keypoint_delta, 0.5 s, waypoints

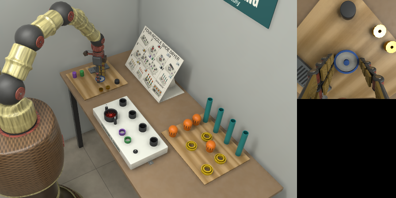R -254 1362 1636, 0 100 -1, -17 -1 -99, 59. Base. Camera 2144, 3 69 73, 100 -4 0

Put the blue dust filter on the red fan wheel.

R545412336505500493492499504 B500500500
